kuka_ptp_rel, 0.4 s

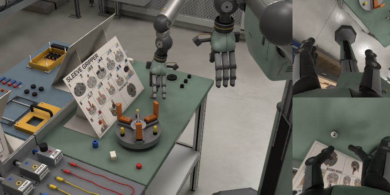R joints 84 65 -113 116 -56 -23 39, 456 -323 82, 21 2 -98, -11 99 -1, 36, tips 0 -28 145, 23 101 131, 0 26 146, -23 102 129. L joints 133 38 -87 140 -80 44 -73, 311 129 439, 0 0 -100, 0 -100 0, 126, tips 0 76 145, 23 -74 147, 0 -74 147, -23 -74 147. Torso joints 873. Base. Camera 697 1175 1119, -11 -80 -59, -99 14 -1

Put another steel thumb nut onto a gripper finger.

R: PTP_REL {A1 -5.07, A2 -3.49, A3 1.01, A4 1.13, A5 -3.73, A6 -14.74, A7 35.11}
R: GRIP(36.6)
L: PTP_REL {A1 -0.04, A2 0.02, A3 -0.06, A4 -0.03, A5 -0.01, A6 -0.06, A7 -0.08}
